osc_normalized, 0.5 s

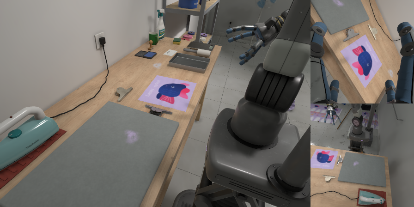R 128 -241 346, 77 27 -57, 37 -93 6, 126, tips 0 -72 123, 72 0 123, 0 72 123, -72 0 123. Camera 140 502 585, 30 -74 -60, -92 -40 3

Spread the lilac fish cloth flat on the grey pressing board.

[0.459, -0.006, -0.288, 0.340, 0.172, 0.100, -0.47, 0.000, 0.106, 0.001, -0.136, 0.000, 0.001, 0.000, -0.136, 0.001, 0.136, 0.000, 0.001]
